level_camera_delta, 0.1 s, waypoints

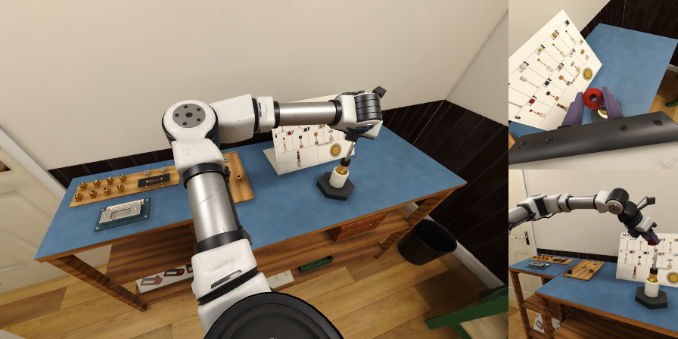R 323 353 542, 38 66 65, 87 0 -50, 33. Base. Head 13 44. Camera 632, 0 69 72, 100 0 0

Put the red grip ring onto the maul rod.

R518511500500500500467 B500500500 E500500
